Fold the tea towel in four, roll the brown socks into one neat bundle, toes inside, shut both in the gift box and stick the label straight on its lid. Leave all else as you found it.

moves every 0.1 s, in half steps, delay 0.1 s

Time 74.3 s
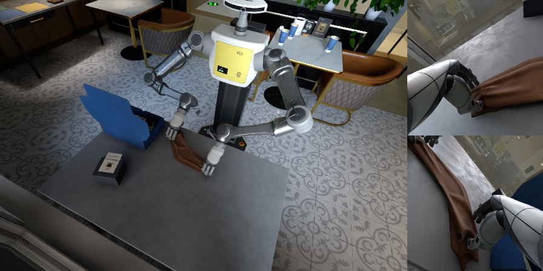C549 R469727447477597497462488408051t512513633i525580636m507580635r489581631e426689533 L519727391487599497538507592044t513481634i525422635m507422635r489421631e616643406

R501428504499492496500t501507500i500497499m500499500r500497500 L520418485498500498500t500500501i500497500
R499450506501484494500t501514499i500493499m500496499r500494500 L536434471496502499500t500497500
R499474506501478490500t500502500i500501500m500501500r500501500 L553448456494502499500
R497488506502474488500t500500501e466458535 L565458445494502497500e558460510
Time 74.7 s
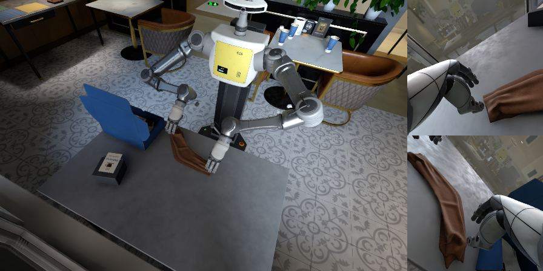C549 R469716448482598495472490405039t514523633i525577635m507579635r489578631e421682534 L526712384488599494538510592046t513480634i525419635m507418635r489418631e625631406

R497494508502472486500m500502501e467454539 L567464442492502497500e556462512
R497494508502472486500 L566464440492500499500e559468516
R497496510502472486500 L569464442492500499500e557468518
R497496508502472486500 L569464442492502497500
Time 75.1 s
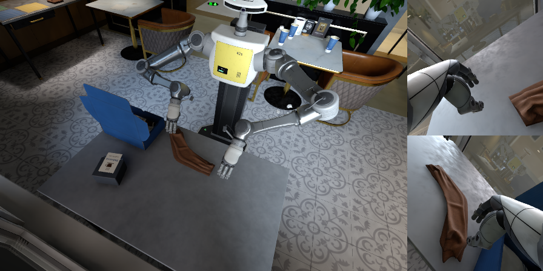C549 R469715449492600495492494401044t514520634i525581635m507581635r489582631e414674542 L540705371489599489539515591045t514480634i525419635m507418635r489418631e638624409

R497494508500472486500 L567462442492502497500
R497498508502472484500 L569466442492500499500
R495496509502472484500 L569462442492500499500
R495494507500474486500 L562466449494502499500e533476520
